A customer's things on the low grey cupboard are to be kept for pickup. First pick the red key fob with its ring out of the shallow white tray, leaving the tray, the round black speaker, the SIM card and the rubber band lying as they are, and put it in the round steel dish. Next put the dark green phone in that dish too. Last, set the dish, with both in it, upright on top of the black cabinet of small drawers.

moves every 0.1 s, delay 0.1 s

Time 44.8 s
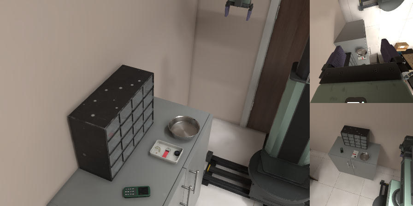C539 R600649606500600500590500457094e623601596

hold
B500495500
B500484500
B500469500
B500456499
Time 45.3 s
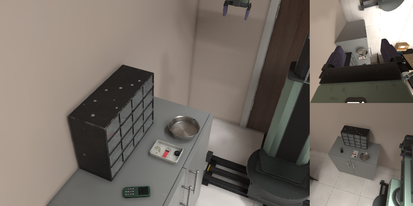C539 R595649608500600500590500457094e617601599

B501447499
B501445499
B500448499
B500455500
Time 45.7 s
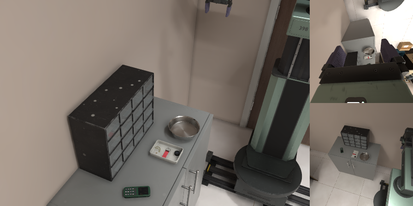C539 R575649618500600500590500457094e601601607

B500467500
B500482500
hold
hold
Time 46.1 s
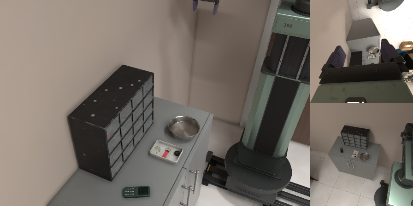C539 R563649623500600500590500457094e587601613

hold
hold
hold
hold
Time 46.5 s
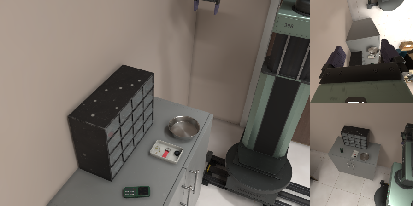C539 R564649623500600500590500457094e587601613

R490500491499507502460
R478500482497515505460
R468499471494523506460
R461498461492529507460
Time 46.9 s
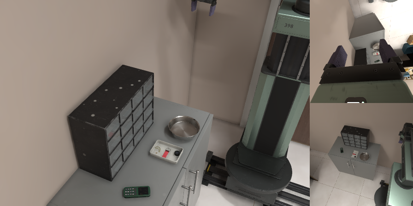C539 R558649617495600497582503443080e585601611

R459497456490531507461
R460496454487532507500
R462496452486532505500
R465495450484531503500
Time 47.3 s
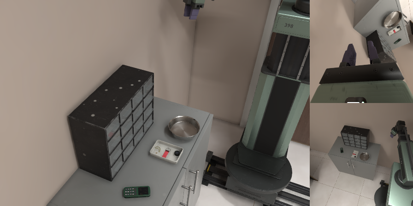C539 R540648598482597487546497411033e575600600

R467494448483530502500
R470493447482530500500
R473492446481529498500
R475491445480528497500
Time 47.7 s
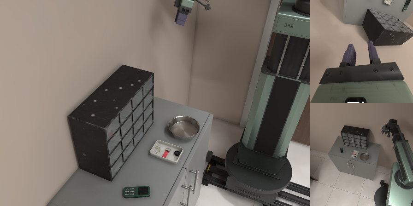C539 R526646574472592474501473404033e566601587

R477491444479528495500
R480490444478527494500
R483490444478526492500
R485489443477526490500
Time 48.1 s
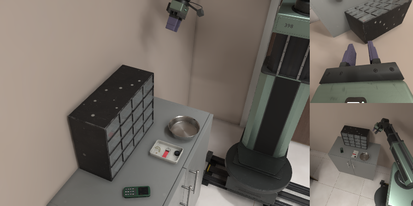C539 R516641547465584458455446429033e558601569

R487489443477525489500
R489489444477523487500
R492488444477522486500
R494488444477522485500
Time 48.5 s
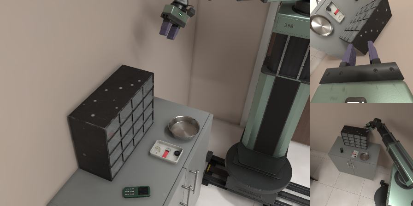C539 R511637522463574444424441472033e554601554

R497488444477521483500
R499488444477520482500
R500488445478519481500
R502488446478518480500
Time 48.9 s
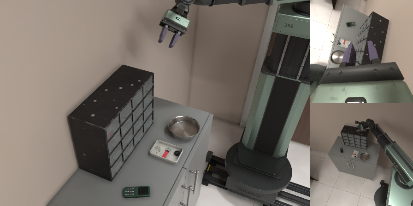C539 R510632500463566434409459510033e552601542

R504488452480515481500
R504490459483512483500
R504492469487509487500
R503494479491506491500
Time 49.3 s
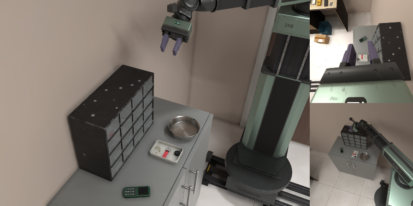C539 R512628479465556425408494539033e552601525

R502497490495503495500
hold
hold
R500500500
R500502500
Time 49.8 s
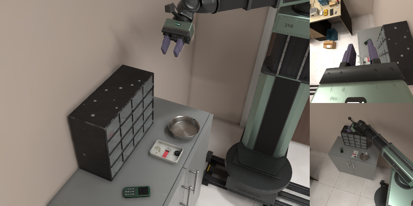C539 R512627476465554424409500542033e552601524

R500505500
R500508500e500508500
R500512500e500512499
R500516500e500515499
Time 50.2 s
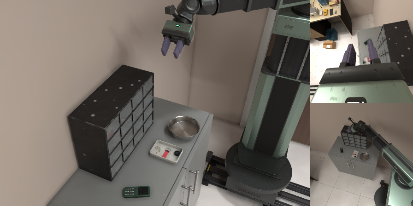C539 R513629476465554424409500542033e552603524

R500519500e500518499
R500521500e500520499
R500524500e500521499
R500527500e499521498
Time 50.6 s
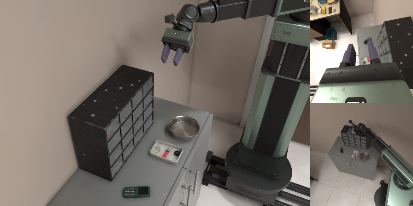C539 R513638476465554424409500542033e552613524

R500528500e499521498
R500526500e500521499
R500524500e500521499
R500525500e500521499
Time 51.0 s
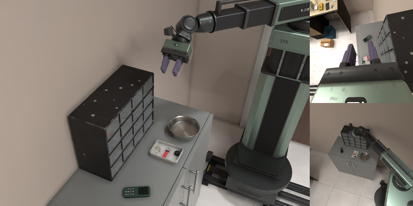C539 R513648476465556425409500542033e552621523

R500525500e500521499
R500525500e500521499
R500524500e500521500
R500525500e500521500
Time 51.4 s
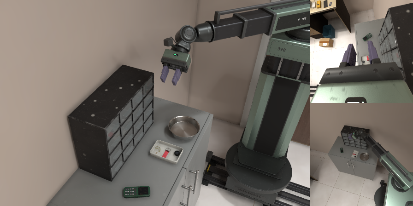C539 R513659476465556425409500542033e552633523

R500525500e500521499
R500525500e500521499
R500525500e500521499
R500526500e500521499
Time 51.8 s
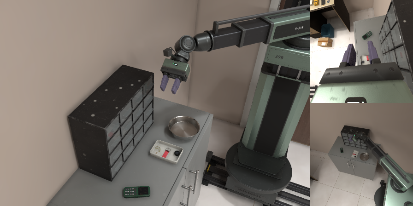C539 R513668476465556425409500542033e552641523

R500526500e500521499
R500526500e500521499
R500524500e500521500
R500524500e500521500
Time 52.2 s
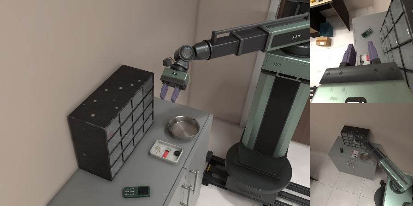C539 R513678476465556425409500542033e552651523

R500524500e500521500
R500526500e500521499
R500526500e500521499
R500525500e500521500
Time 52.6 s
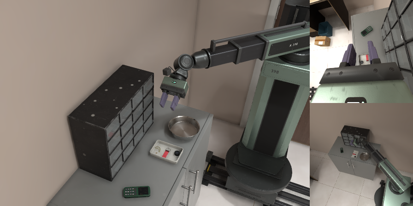C539 R513689476465556425409500542033e552663523

R500525500e500521500
R500525500e500521500
R500525500e500521500
R500525500e500521500
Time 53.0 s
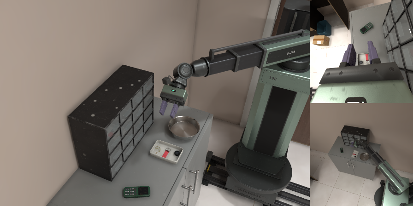C539 R513698476465556425409500542033e552671523

R500525500e500521500
R500525500e500521500
R500525500e500521500
R500524500e500521500
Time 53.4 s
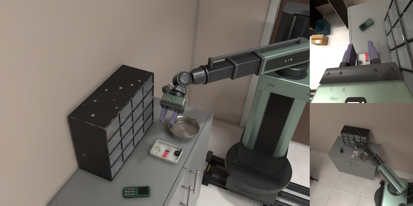C539 R513709476465556425409500542033e552683523

R500521500e501521501
R500517501e501519502
R500512501e501513501
R500508500e500508500
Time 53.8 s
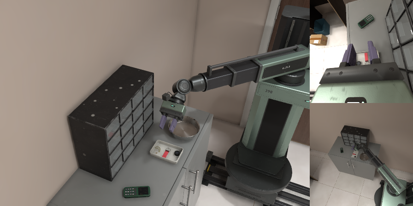C539 R513717476465554424409500542033e552690524

hold
R500501500
hold
hold
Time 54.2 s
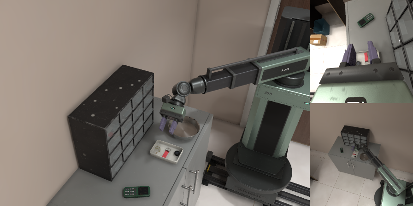C539 R513719476465554424409500542033e552692524

R500501500
R500504500e500504500
R500511500e500511500
R500518500e500518500
R500524500e500521499
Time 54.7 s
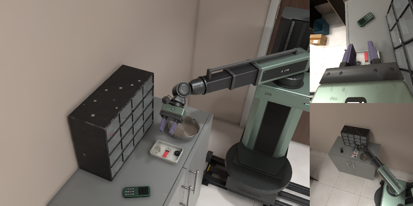C539 R513721476465554424409500542033e552695524

R500528500e499522498
R500528500e499521498
R500526500e500521499
R500525500e500521499
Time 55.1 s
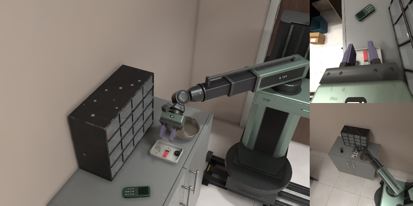C539 R513733476465556425409500542033e552707523

R500525500e500521499
R500525500e500521500
R500523500e500521500
R500518500e501521501
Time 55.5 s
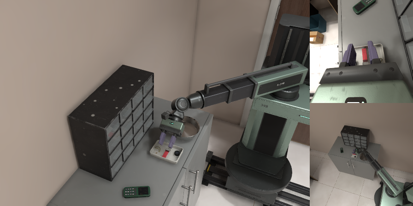C539 R513743476465556425409500542033e552717523

R500510500e501512501
hold
hold
R499503500502501499500
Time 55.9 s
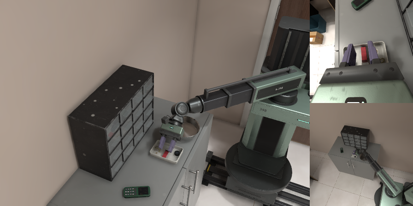C539 R513747476465554424409500542033e552720524

R498507500505502498500
R498509500506501497500
R499510500507500497500
R499510499507500497500
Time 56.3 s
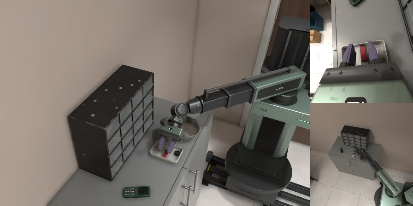C539 R512749476465559427410500543033e551720522

R500509499507500497500
R500508499505500497500
R500505499504500498500
R500503500
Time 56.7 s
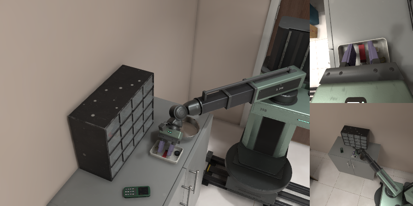C539 R512753476468568434410500543033e550720519

hold
hold
R500500500500500500466
hold
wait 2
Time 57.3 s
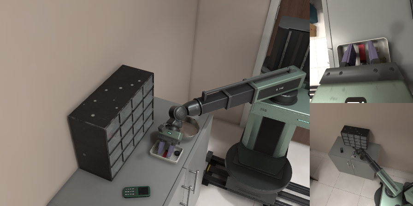C539 R512754476469569435410500543033e550720518

hold
hold
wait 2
R500498500
R500492500e499492500
